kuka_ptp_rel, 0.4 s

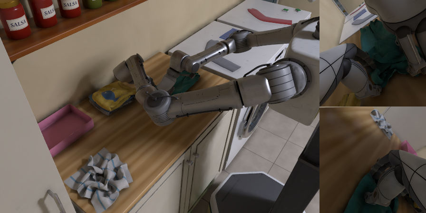R joints 64 13 -71 86 66 -50 -17, 580 205 18, 14 4 -99, -10 99 3, 44, tips 14 20 134, 25 81 135, 7 81 135, -11 81 132. L joints 53 44 -48 73 103 -71 -60, 686 211 18, -6 -7 -100, -6 100 -7, 43, tips 14 -22 134, 25 -81 135, 7 -81 135, -11 -81 132. Torso joints 767. Base. Camera -101 976 915, 50 -55 -67, -74 -67 0

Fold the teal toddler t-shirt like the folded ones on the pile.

R: PTP_REL {A1 -0.10, A2 0.14, A3 -0.02, A4 0.14, A5 -0.04, A6 0.01, A7 -0.02}
R: GRIP(8.0)
R: SET_thumb({thumb_x 2.9, thumb_y 30.5, thumb_z -7.3})
R: SET_index({index_x -1.2, index_y -17.6, index_z -3.0})
R: SET_middle({middle_x 0.0, middle_y -9.3, middle_z -2.0})
R: SET_ring({ring_x 0.0, ring_y -5.9, ring_z 0.0})
L: PTP_REL {A1 -0.08, A2 -0.19, A3 0.22, A4 -0.26, A5 0.22, A6 0.06, A7 -0.31}
L: GRIP(17.4)
L: SET_thumb({thumb_x 2.2, thumb_y -22.7, thumb_z -5.4})
L: SET_index({index_x -1.0, index_y 11.1, index_z -2.0})
L: SET_middle({middle_x 0.0, middle_y 6.3, middle_z -1.1})
L: SET_ring({ring_x 0.0, ring_y 5.1, ring_z 0.0})
